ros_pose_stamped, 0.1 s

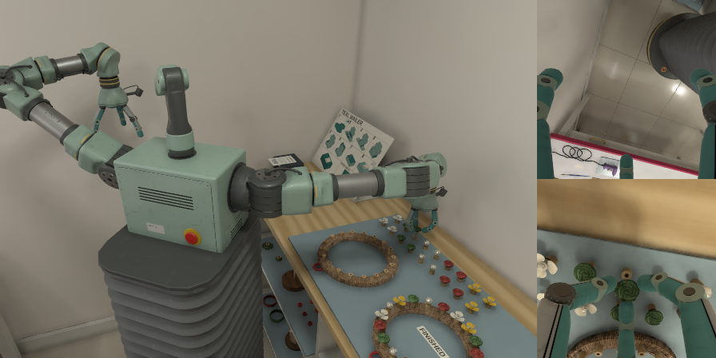R 486 -603 884, 0 0 -100, -95 -30 0, 27, tips 0 -21 146, 19 11 146, -19 11 146. L 264 399 1198, 0 0 -100, 0 -100 0, 142, tips 0 82 147, 71 -41 147, -71 -41 147. Base. Camera -695 -488 1657, 83 30 -48, 34 -94 -1
right_pose: {position: {x: 0.4861, y: -0.6032, z: 0.8839}, orientation: {x: -0.807, y: 0.591, z: 0.000, w: 0.002}}
right_gripper: {position: 0.0274}
right_thumb: {thumb_x: 0.0000, thumb_y: -0.0211, thumb_z: 0.1462}
right_index: {index_x: 0.0191, index_y: 0.0112, index_z: 0.1459}
right_middle: {middle_x: -0.0189, middle_y: 0.0108, middle_z: 0.1458}
left_pose: {position: {x: 0.2640, y: 0.3987, z: 1.1978}, orientation: {x: 1.000, y: 0.000, z: -0.001, w: 0.000}}
left_gripper: {position: 0.1421}
left_thumb: {thumb_x: 0.0000, thumb_y: 0.0820, thumb_z: 0.1466}
left_index: {index_x: 0.0711, index_y: -0.0410, index_z: 0.1465}
left_middle: {middle_x: -0.0711, middle_y: -0.0410, middle_z: 0.1465}
base: {forward: 0.0000, left: 0.0000, turn_left: 0.000}

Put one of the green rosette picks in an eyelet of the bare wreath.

right_pose: {position: {x: 0.4675, y: -0.5956, z: 0.9043}, orientation: {x: -0.807, y: 0.591, z: 0.000, w: 0.002}}
right_gripper: {position: 0.0124}
right_thumb: {thumb_x: 0.0000, thumb_y: -0.0162, thumb_z: 0.1445}
right_index: {index_x: 0.0128, index_y: 0.0076, index_z: 0.1434}
right_middle: {middle_x: -0.0128, middle_y: 0.0075, middle_z: 0.1434}
left_pose: {position: {x: 0.2640, y: 0.3987, z: 1.1978}, orientation: {x: 1.000, y: 0.000, z: 0.000, w: 0.001}}
base: {forward: -0.0001, left: -0.0001, turn_left: 0.000}
